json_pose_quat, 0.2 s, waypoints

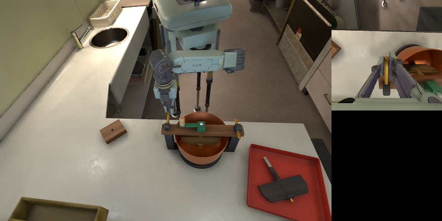R 619 -279 1083, 0 1 -100, 30 95 1, 11. Base. Camera 1110 -326 1672, -63 4 -77, 21 97 -12
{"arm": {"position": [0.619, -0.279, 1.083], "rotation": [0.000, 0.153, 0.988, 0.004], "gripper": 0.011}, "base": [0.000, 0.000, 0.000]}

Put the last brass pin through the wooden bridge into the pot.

{"arm": {"position": [0.632, -0.282, 1.083], "rotation": [0.001, 0.148, 0.989, -0.001], "gripper": 0.006}}
